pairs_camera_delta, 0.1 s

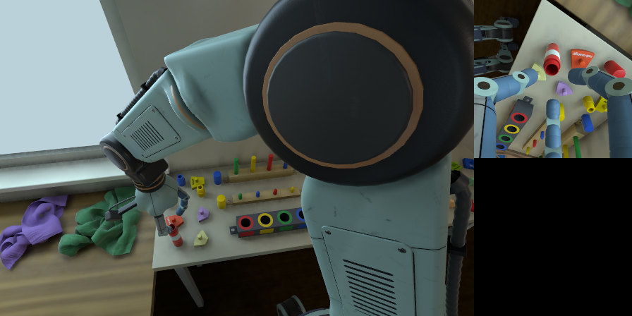R -168 147 569, 1 68 74, -16 -72 67, 41, tips 0 -28 147, 25 14 147, -25 14 147. Base. Camera 661, 0 -67 -74

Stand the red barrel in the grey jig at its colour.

position x=+0 y=+9 z=+8 rotation rx=+0.0 ry=+0.0 rz=+0.8 grip=+1 thumb thumb_x=+0 thumb_y=+0 thumb_z=+0 index index_x=+0 index_y=+1 index_z=+0 middle middle_x=+0 middle_y=+0 middle_z=+0 | base forward=+0 left=+0 turn_left=+0.0
